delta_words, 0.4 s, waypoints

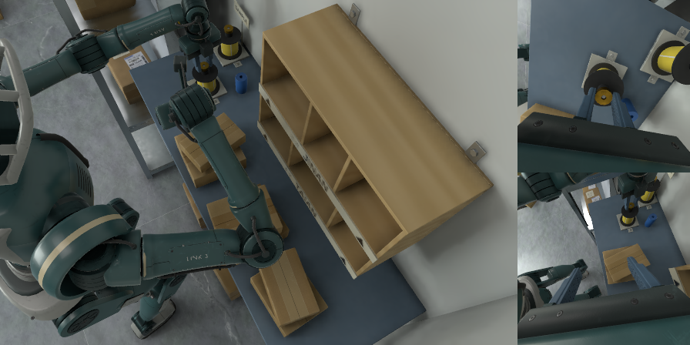R -154 740 514, -25 82 51, 90 0 44, 82. L -143 938 823, 1 100 0, 81 -1 59, 29. Base. Camera 1053, 2 90 44, 100 -2 0

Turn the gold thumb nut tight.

R near 1 tipaway 0 L left 1 down 1 near 1 cw 51 close 29 B500500500
